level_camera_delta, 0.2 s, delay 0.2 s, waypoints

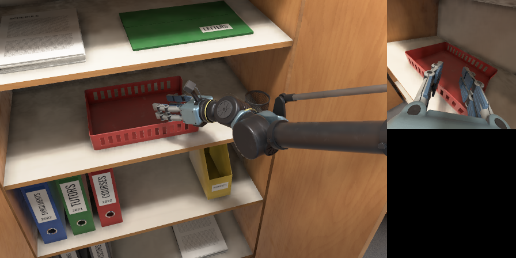R -79 678 914, -73 35 59, 64 2 77, 49. Camera 1638, 0 64 77, 100 0 0

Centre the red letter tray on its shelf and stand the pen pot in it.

R507497504500528499500
